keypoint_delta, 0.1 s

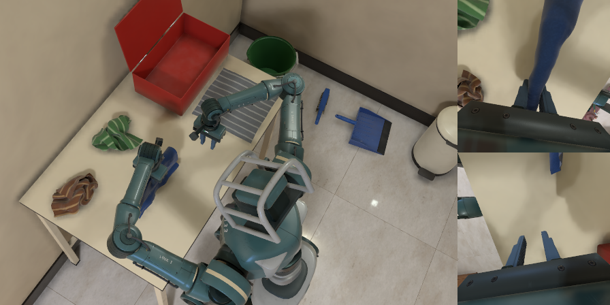R 38 1669 925, -2 100 -9, -88 2 48, 32. L -162 1643 760, -6 100 3, 86 7 -50, 19. Base. Camera 1758, 6 88 47, 100 -7 0

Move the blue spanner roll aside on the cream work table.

R500500500 L500499500492499504508500495 B504505500
